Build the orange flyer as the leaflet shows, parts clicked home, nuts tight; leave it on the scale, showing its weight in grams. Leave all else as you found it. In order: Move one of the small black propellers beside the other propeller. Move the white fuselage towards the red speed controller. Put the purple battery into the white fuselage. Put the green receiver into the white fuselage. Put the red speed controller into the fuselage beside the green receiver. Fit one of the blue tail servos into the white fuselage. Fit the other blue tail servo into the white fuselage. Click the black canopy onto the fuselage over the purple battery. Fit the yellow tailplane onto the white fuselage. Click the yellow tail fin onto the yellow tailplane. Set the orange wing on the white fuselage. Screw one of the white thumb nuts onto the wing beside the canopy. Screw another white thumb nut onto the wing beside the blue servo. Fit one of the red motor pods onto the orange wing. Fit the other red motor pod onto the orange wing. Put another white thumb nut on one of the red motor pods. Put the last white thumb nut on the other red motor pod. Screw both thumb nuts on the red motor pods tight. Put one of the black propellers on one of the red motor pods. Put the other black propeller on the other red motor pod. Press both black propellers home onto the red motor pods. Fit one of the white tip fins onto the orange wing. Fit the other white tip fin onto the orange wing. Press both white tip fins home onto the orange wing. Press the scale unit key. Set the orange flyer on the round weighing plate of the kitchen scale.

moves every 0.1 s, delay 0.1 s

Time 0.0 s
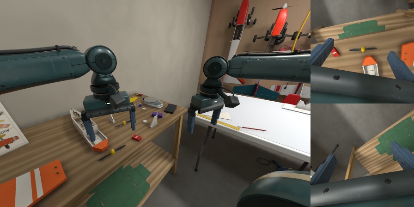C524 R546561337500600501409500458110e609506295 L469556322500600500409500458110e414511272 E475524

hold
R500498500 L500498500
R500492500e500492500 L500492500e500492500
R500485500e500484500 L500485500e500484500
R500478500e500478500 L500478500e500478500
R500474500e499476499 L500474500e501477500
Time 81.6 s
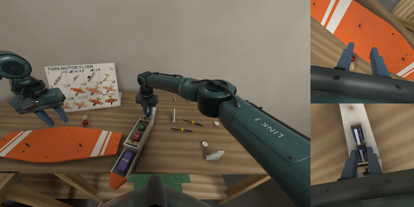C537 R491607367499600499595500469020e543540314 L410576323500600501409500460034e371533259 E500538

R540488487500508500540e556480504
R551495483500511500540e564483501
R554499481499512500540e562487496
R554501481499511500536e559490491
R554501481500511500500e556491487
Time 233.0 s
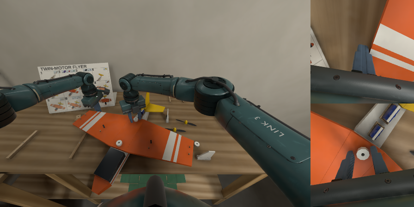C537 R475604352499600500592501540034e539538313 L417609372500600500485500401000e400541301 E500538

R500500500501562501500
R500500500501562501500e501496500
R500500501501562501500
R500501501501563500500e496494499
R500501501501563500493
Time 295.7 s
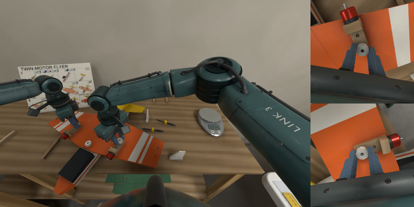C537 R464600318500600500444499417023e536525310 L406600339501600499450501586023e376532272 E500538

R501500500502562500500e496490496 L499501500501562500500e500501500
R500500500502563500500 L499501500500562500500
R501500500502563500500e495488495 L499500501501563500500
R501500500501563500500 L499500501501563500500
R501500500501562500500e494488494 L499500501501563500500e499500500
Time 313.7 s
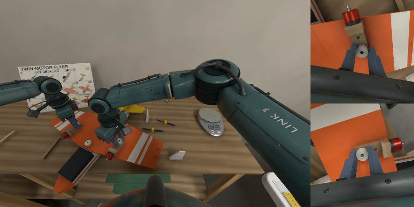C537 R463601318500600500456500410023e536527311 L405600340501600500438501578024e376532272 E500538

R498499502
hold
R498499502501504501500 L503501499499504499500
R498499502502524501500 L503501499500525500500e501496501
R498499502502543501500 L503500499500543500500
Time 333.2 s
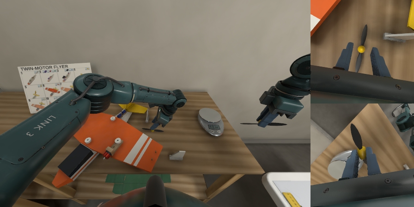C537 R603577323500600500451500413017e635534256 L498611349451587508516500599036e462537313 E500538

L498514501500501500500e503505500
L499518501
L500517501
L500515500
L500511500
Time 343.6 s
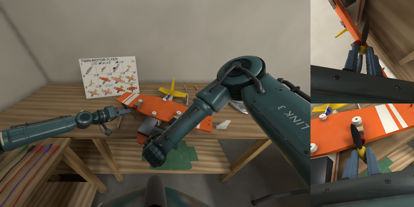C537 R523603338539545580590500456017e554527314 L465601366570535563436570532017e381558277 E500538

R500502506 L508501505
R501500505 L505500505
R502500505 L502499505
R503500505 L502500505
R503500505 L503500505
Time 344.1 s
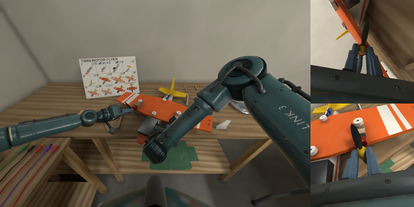C537 R523603341539545580590501456017e555527314 L469601369570535562436570532017e383557281 E500538

R502500505500500500515 L503500505500500500515
R502500504
R501500501
hold
hold
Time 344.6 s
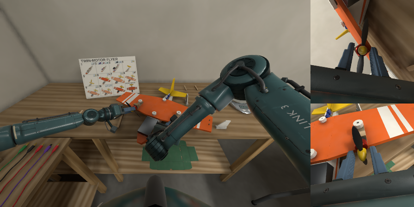C537 R524603343539545580590501456032e556526314 L470601370570535562436570532032e384558283 E500538

hold
hold
hold
R499500500
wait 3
R497497494e494497499 L495498496
R494494487 L489495491
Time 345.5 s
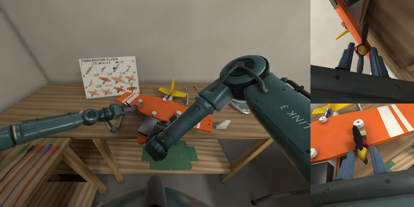C537 R524603343539545580590501456032e556526314 L470601370570535562436570532032e384558283 E500538

R491490482 L485493486
R491490482 L484492486
R493492486 L487493489
R495493490 L491494492
R498487495e495486496 L496489495
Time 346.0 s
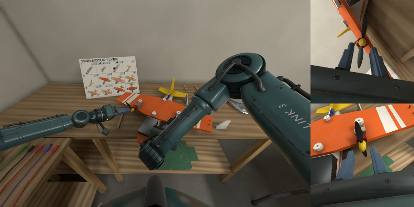C537 R520599335539545580590501456032e552525314 L463598365570535562436570532032e379556275 E500538

R499477498e495472492 L498478499
R500464500e499459487 L500464500
R501458501499502500540e504455484 L500455500500501500500
R504467502496509505540e513469488 L502454501500503502500
R506482504492517510539e520488496 L504461501498508505540
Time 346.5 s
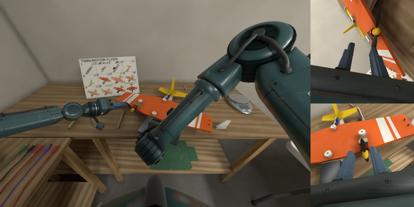C537 R520585334539545580590501456035e551510309 L462584363570535562437570533032e377544274 E500538

R508494505490523513500e518494499 L507476502496516510540
R508499504489525515500e514494498 L507491501495523514537
R506502504489525516500e516500500 L507500499494527516500e518495528
R506503505488525516500e519508503 L507502499494528517500e524491533
R506504505488526515500 L507503500494528517500e530489537
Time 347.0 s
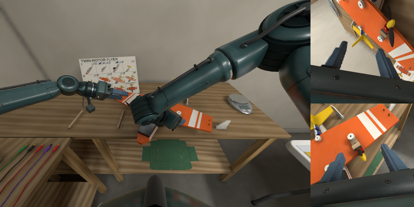C537 R523580336552568552565508425074e560505307 L464574364577552536437561548064e381538281 E500538

R505504504489526516500 L506505500494527517500e533489535
R504503505493525517500 L504504501498527517500e535487532
R504503506497525518500 L504504502503527518500e535489528
R503502508501525519500 L504503503506527518500e536489526
R502502508502525520500 L503503503506527518500e537489523
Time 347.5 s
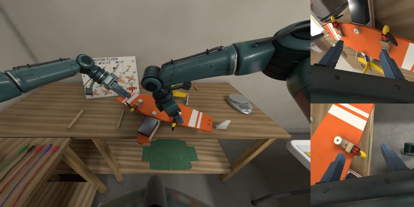C537 R526582339544589516522507403074e571511309 L467575364565576497450546574074e398532299 E500538

R501503508503525520500 L502503504506527518500
R501503508503525519500e529515497 L502503505506527517500
R500504508503525519500 L502503506508527516500
R500506507502523518500 L502502507511527514500
R501513506501517513500 L503501508514527512500
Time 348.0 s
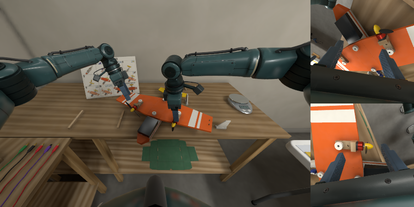C537 R526583343515599506473510404074e585517308 L468577367533593482482525595074e417527309 E500538

R501519506501509507500 L503501509515527510500e512490502
R501521504501504503500 L503502509515527510500e508489500
R500517502 L502504509515526509500e504491500
R500509500 L503509508513523508500
L503514507510518506500
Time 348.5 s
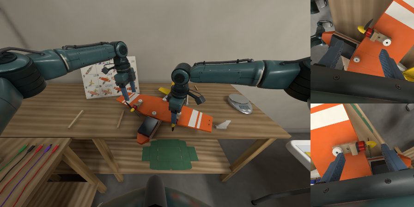C537 R527592346503600505455506411074e590524307 L470578371509600497528500596074e423523310 E500538

L503523504506510504500
L502530502
R500500500 L500527501
L500519500
L500509500500500500500
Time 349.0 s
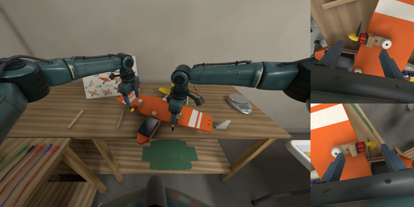C537 R527592346503600506455506411074e590524307 L471589373503600506544494590074e423527311 E500538

hold
L500500500
hold
R500501500 L500501500
R497507502500499500500 L499507500
R495514504 L499514499499500501500
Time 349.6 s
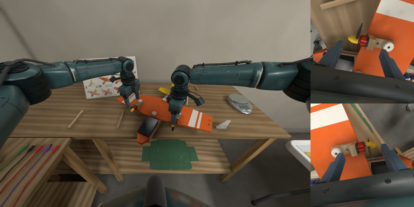C537 R527593346503600506455506411074e590524307 L471592373503600506544493589074e423528311 E500538

R496518504 L499518499e502506501
R499518502 L500518499e502505501
R500516500 L500515500
R500513500 L500513500
R500508500 L500507500
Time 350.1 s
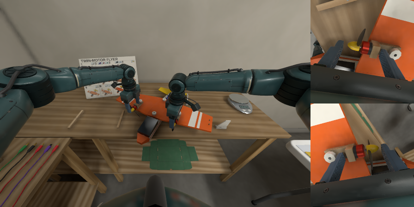C537 R526601347503600505456506410074e588528309 L470600373502600505544495590074e424531312 E500538

L500503500
hold
R500500500500500500460 L500500500500499500460
R500500500500500500460 L501500500500500500460
R500500500500500500460 L500500500500500500460
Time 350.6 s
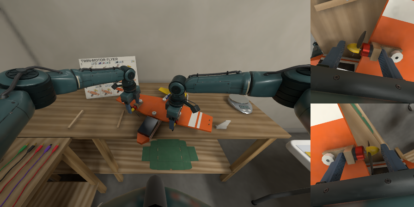C537 R526603347503600506456506410068e588529309 L470602373502600505544495590063e424532312 E500538

R500500500499500500460 L500500500500500500460
R500500500500500500460 L500500500501500500460
R500500500500500500460 L500500500501501500460
R500500500500500500460 L500500500501501500460
R500500500500500500460
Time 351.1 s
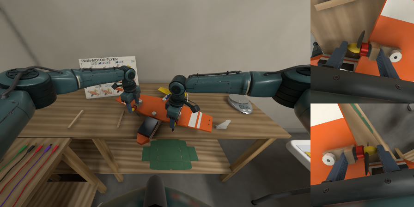C537 R526603347503600505456506410059e588529309 L470601373502600505543495590058e424532312 E500538

hold
hold
hold
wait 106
R500500500500500500516 L500500500501500499516
hold
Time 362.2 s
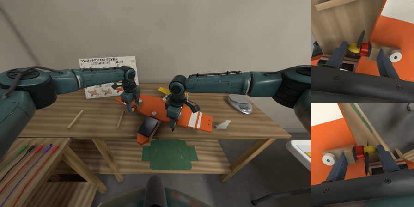C537 R526603347503600505456506410059e588529309 L470602373501600504543495590058e425532312 E500538

hold
hold
hold
hold
R500497500 L500497500
R500490500e499491499 L500490500
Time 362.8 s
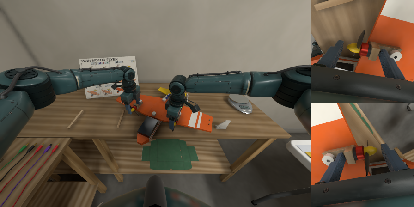C537 R526603347503600505456506410075e588529309 L470602373502600505543494590074e424532312 E500538

R500482500 L500482500
R499476500 L500476500
R500475500 L500475500
R500480500 L500480500
R500484500 L499484499
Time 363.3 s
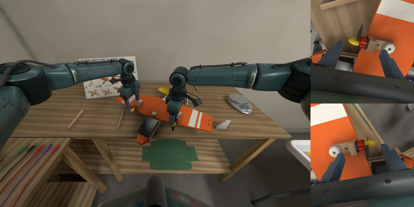C537 R525593347503600505456506410075e589524308 L470592373502600505543494590074e423528311 E500538

R500482499 L499482499e500488498
R505478497500497500500 L496478495500498500500
R519478490500489500500 L488479482499492500500
R532481482499482500500 L478484470499485500500
R540485477498477500500e540496475 L471488461499480500500
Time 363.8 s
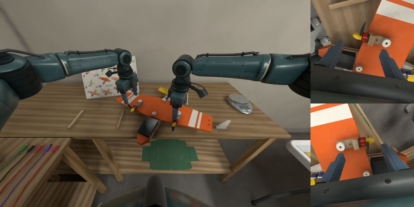C537 R529583345502600505462506408075e592520305 L468583370502600505539494592074e420523309 E500538

R543489475497475500500e542499471 L469491458498479500500
R545491475497475500500e541503468 L468493456498479500500
R545491475497474500500e539506466 L468494456498479500500e462492469
R544490475497474500500e536507464 L468494456498478500500e463494467
R541490477498475500500e531507465 L469493457498478499500e465498465
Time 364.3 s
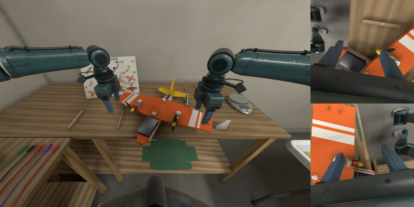C537 R551577333500600503505503400075e614521290 L452577348500600504504496600074e398517295 E500538

R536492481498479500500 L470494458498478499500e467502464
R528494485498483499500 L471495461498480499500e472503465
R519496489499489499500 L476495467498483500500e477505470
R511498493499493500500 L481496474498487500500
L487497483498491500500
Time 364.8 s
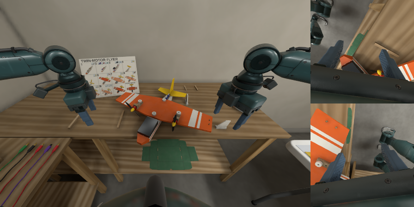C537 R568573324500600501539501408075e626524275 L438574328501600502468498595074e382518277 E500538

R501500500 L492499490499495500500
L497500496
hold
hold
L500500500 B501500499
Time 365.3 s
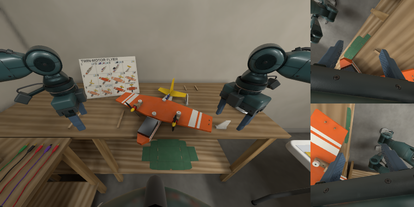C537 R569573323500600500541500409075e626525274 L434574323501600501460499592074e378520272 E500538

B505499491
B512497479
R501501501 B520493465
B527490453
B533488442
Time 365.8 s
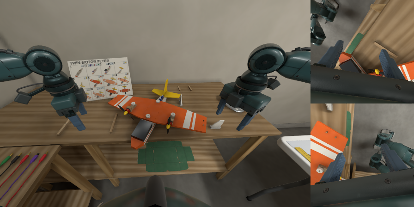C537 R570573323500600500541500409075e625525275 L434574323501600501460499592074e377520268 E500538

B537487433
B541485427
B543484423
B544483422
B543484423
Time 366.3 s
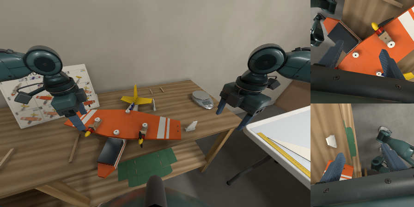C538 R569573323500600500541500409075e624525275 L434574323501600501460499592074e376520266 E500538

B541485426
B538486432
B534488440
B528490451
B521493463
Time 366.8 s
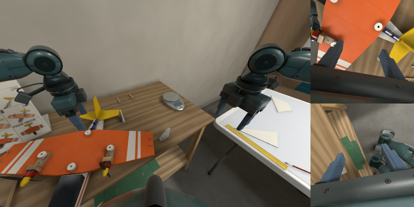C538 R569573323500600500541500409075e626525274 L434574323500600501460500592074e378520272 E500538

B513495476
B506498489
hold
hold
hold
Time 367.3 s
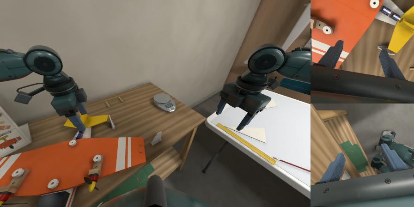C537 R569573323500600500541500409075e627525274 L434574323501600501460499592074e378520272 E500538

hold
hold
hold
L501489500
L505481501500500500460
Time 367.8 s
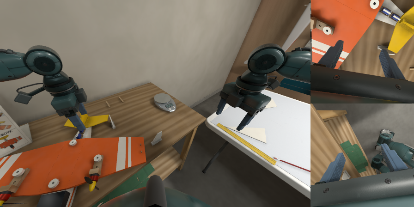C537 R569573323500600500541500409075e626525274 L434573323501600501460499592074e378520272 E500538

L520489503499498502500
L536505505498497504500
L547517506497496505500e534484540
L549522507497496505500e539487541
L549523506498496505500e543492540
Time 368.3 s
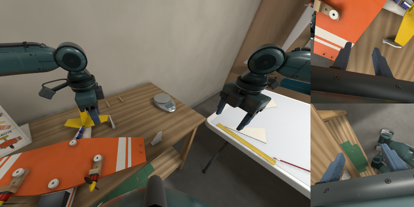C537 R569573323500600500541500409075e626525274 L450573325495600498456500590039e388514283 E500538

L549523506498496504500e546497538
L549523507497496504500e548500535
L549523507497496504500e552504533
L549523506497496504500e554508529
L549523506498496504500e555510524
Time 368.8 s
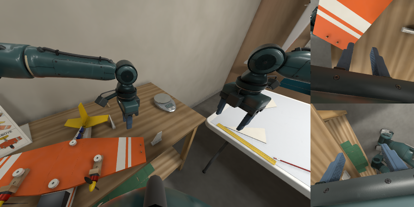C537 R569573323500600500541500409075e626525274 L475585328487599492449500586034e413513303 E500538

L549523506498496504500
L548522506497497504500
L544520505497497504500
L536519504498497503500
L522518503
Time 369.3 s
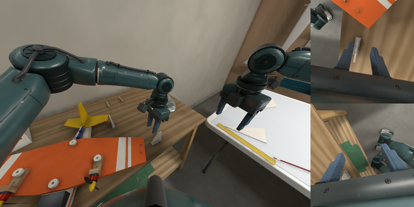C537 R569573323500600500541500409075e626525274 L499597331479597486444500583034e442521313 E500538

L509516502
L502510501
Le502499500
L500500500
L500499500500500500500
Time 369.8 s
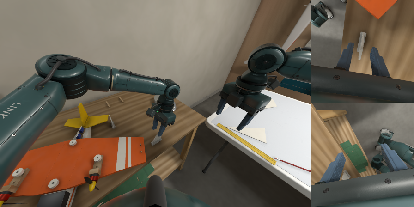C537 R569573323500600500541500409075e626525274 L504602332479597485443500582034e449525314 E500538

L499502500
L499509500
L498518499
L498525499
L499529499
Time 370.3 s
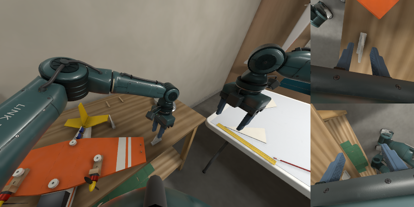C537 R569573323500600500541500409075e626525274 L503607332479597485443500582034e449527314 E500538

L500529500e506516502
L500527500e506513501
L500520500
L500514500
L500507500
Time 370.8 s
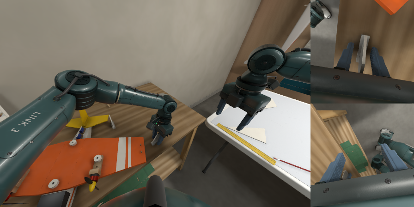C537 R569573323500600500541500409075e626525274 L503620332479597485443500582034e451535315 E500538

hold
hold
L500500500500500500487
hold
hold
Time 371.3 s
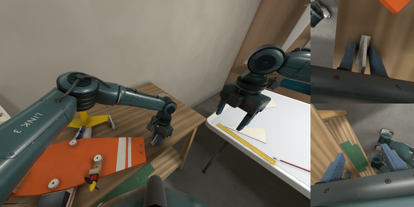C537 R569573323500600500541500409075e626525274 L503621332479597485443500582024e451536315 E500538

hold
L500500500500500500493
hold
hold
hold
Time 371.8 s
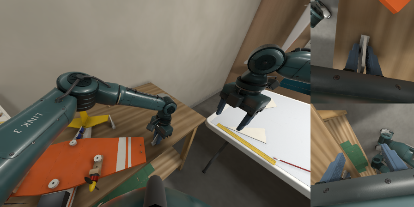C537 R569573323500600500541500409075e626525274 L503621332479597485443500582015e451536315 E500538

hold
L500492500
L500481500
L500468500
L500459500e494474497
L500451500
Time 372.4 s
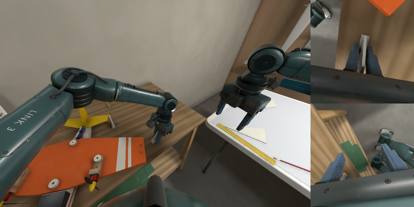C537 R569573323500600500541500409075e626525274 L503614332479597485443500582015e450532315 E500538

L500447499
L500446499
L496447500e494470492
L487451498500500500500e485471491
L476456496501498499500e472474490
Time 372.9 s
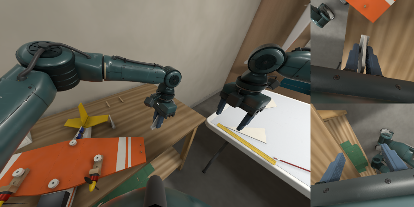C537 R569573323500600500541500409075e626525274 L502587332479597485443500582015e446517312 E500538

L464469495502496497500e457481489
L454482495503495496500e446487486
L449492494504495495500e441494483
L448497493504494495500e442498479
L448500493503494496500e444502476
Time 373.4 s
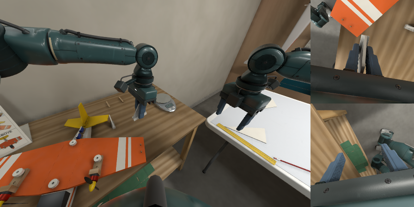C537 R569573323500600500541500409075e626525274 L483573329485598489438500578015e423508305 E500538

L448501494503495496500e447505473
L448500494504495496500
L447500493504495497500
L448500493503495497500
L452500494503495497500
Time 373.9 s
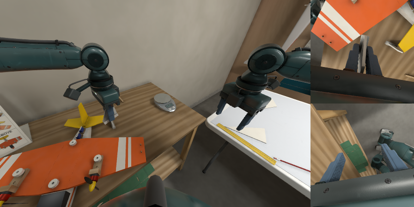C537 R569573323500600500541500409075e626525274 L456573325494600495431499572015e395511289 E500538

L459500496503496497500e469512466
L468500496503497498500
L478500497502498499500
L487500499
L494500500
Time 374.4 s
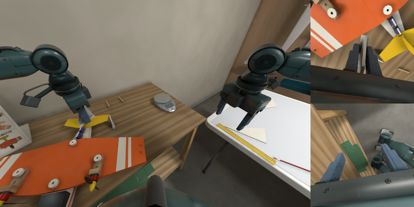C537 R569573323500600500541500409075e626525274 L437573323500600500426500567015e380518274 E500538

L498500500
L500500500500500500500
hold
L500500500 B499501501
B497505509
B493512524
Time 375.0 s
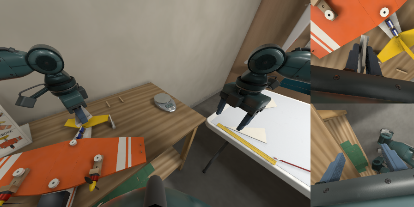C538 R569573323500600500541500409075e626525274 L435573322499600500426499567015e379519273 E500538

B488521539
B484527550
B483529554
B484527551
B487522541
